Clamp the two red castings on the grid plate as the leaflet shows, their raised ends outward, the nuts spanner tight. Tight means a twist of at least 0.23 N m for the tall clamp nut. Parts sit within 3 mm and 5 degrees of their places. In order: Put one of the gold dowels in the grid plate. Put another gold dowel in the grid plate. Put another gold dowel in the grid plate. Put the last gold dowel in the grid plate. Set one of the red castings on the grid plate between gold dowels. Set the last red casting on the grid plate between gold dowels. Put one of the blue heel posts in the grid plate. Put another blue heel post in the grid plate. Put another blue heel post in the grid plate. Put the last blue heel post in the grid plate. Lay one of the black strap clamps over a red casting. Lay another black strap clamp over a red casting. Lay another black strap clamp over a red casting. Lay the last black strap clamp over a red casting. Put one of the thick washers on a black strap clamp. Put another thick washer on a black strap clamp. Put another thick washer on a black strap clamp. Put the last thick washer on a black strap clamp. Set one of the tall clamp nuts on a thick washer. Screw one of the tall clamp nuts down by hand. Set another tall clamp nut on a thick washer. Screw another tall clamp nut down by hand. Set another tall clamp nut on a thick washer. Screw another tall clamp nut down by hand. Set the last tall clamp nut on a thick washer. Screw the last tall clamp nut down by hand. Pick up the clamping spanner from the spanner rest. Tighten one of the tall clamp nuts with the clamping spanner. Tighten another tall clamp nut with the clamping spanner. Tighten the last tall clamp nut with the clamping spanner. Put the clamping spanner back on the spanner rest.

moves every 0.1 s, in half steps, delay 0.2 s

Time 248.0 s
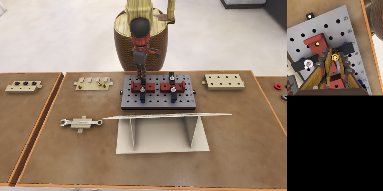C554 R494652394500600501534499594016e492489441

R500500500498608501510
R500500500498570501509
R500500500499530498500
hold
hold
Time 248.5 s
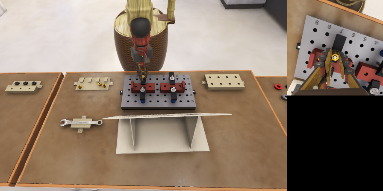C554 R494652394500600501595500531016e492489441

hold
R498496504498492501500
R498496504498454501500
R498496504500414500500
R498496501500392500500
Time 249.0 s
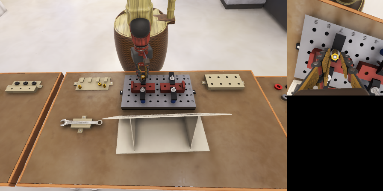C554 R494652393500600500594500534025e492489441

R498498501500388500500
R498498501500386500500
R499498503500386500500
R499496503500386500500
R498496504500388500500
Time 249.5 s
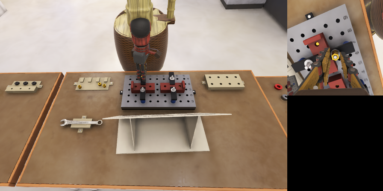C554 R494652393500600500526500597025e492489441

R497496502500388500500
R498498501500386500500
R498498501500386500500
R498498501500386500500
R497496502500388500500
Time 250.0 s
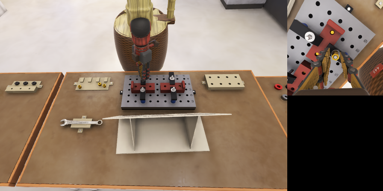C554 R495652394500600500432500574025e492489441

R498496504500386500500
R499496503500386500500
R499498503500386500500
R498498501500388500500
R497498502500388500500
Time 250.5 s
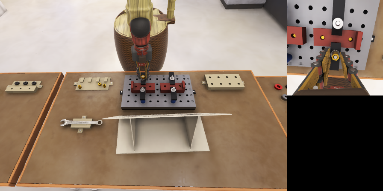C554 R495652394500600500402500482025e492489441

R498496501500386500500
R499496503500386500500
R498498501500386500500
R497498502500386500500
R497498502500388500500
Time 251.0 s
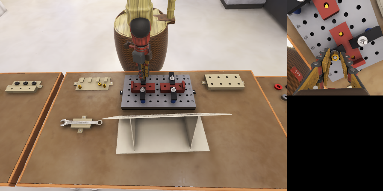C554 R495652394500600501462501407025e492489441

R499496503500388500500
R499496503500386500500
R499496503499394498500
R498498504499432498500
R497498502500472500500
